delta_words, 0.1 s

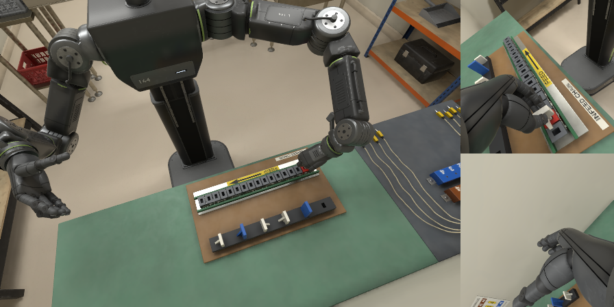R -328 354 156, 99 -8 -6, -3 32 -95, 81, tips 13 -10 103, 18 89 104, 3 90 105, -11 90 102, -24 88 86. L 221 656 355, 16 96 24, 93 -23 29, 5, tips 13 -30 104, 19 -48 106, 5 -48 105, -9 -36 47, -18 -35 43. Base. Camera 751, -5 86 51, 100 5 0

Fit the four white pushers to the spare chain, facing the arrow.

R right 0 L down 7 tipleft 1 close 5t501488496i499507498m499506497r500500500l500500500 B500500500
